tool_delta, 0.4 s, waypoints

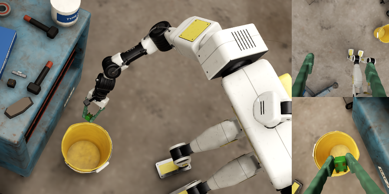R 113 1844 642, -22 89 -41, -83 4 55, 26. L 527 1130 -61, 0 100 0, -40 0 92, 124. Camera 2373, 20 90 38, 98 -22 0

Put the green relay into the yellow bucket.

R488458644486487504475 L500500502
